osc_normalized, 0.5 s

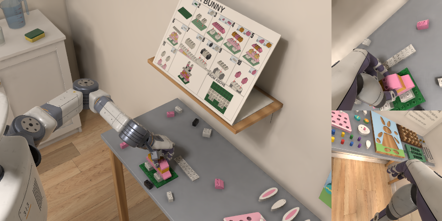R 444 -238 1026, 0 0 -100, 100 0 0, 96, tips 15 -12 123, 21 106 124, 4 106 125, -13 107 122, -28 104 102. L 493 300 883, 0 0 -100, -86 -51 0, 18, tips 14 -23 125, 15 -66 126, 7 -45 63, -10 -42 56, -22 -42 51. Base. Camera 449 -612 1944, 4 75 -66, 100 -6 0

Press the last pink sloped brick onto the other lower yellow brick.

[0.000, 0.000, 0.000, 0.000, 0.000, 0.000, -1.00, 0.000, 0.000, 0.000, 0.000, 0.000, 0.000, 0.000, 0.000, 0.000, 0.000, 0.000, 0.000, 0.000, 0.000, 0.000, 0.056, -0.100, 0.116, 0.039, 0.018, -0.250, 0.13, 0.002, 0.094, -0.001, 0.000, -0.125, 0.000, 0.000, 0.005, 0.045, 0.003, 0.006, 0.034, 0.000, 0.012, 0.032, 0.000, 0.000, 0.000]
